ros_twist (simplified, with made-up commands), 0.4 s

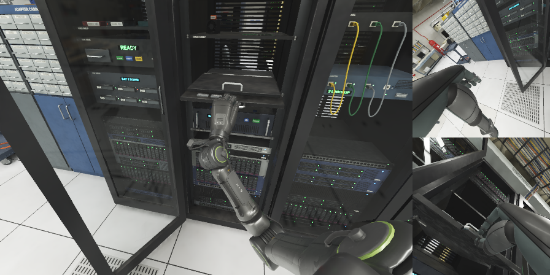R 672 -475 1050, 63 -76 -17, 14 -10 98, 6, tips 17 44 147, 19 69 149, 5 68 150, -15 70 146, -33 64 130. L 443 406 1183, 0 0 -100, -100 0 0, 114, tips 18 13 147, 25 -124 148, 5 -124 149, -15 -125 145, -33 -123 122. Camera 130 -47 1331, 72 -45 -53, -53 -85 0

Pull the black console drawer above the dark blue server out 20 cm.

right_twist: {linear: {x: -0.001, y: 0.000, z: 0.000}, angular: {x: 0.00, y: 0.00, z: 0.00}}
right_gripper: {position: 0.024}
right_thumb: {thumb_x: 0.001, thumb_y: -0.027, thumb_z: 0.003}
right_index: {index_x: 0.011, index_y: 0.018, index_z: 0.000}
right_middle: {middle_x: 0.000, middle_y: 0.021, middle_z: 0.001}
right_ring: {ring_x: 0.002, ring_y: 0.013, ring_z: -0.003}
right_little: {little_x: 0.002, little_y: 0.027, little_z: -0.002}
left_twist: {linear: {x: 0.001, y: 0.000, z: 0.000}, angular: {x: 0.00, y: 0.00, z: 0.00}}
left_gripper: {position: 0.114}
left_thumb: {thumb_x: 0.000, thumb_y: 0.000, thumb_z: 0.000}
left_index: {index_x: 0.000, index_y: 0.000, index_z: 0.000}
left_middle: {middle_x: 0.000, middle_y: 0.000, middle_z: 0.000}
left_ring: {ring_x: 0.000, ring_y: 0.000, ring_z: 0.000}
left_little: {little_x: 0.000, little_y: 0.000, little_z: 0.000}
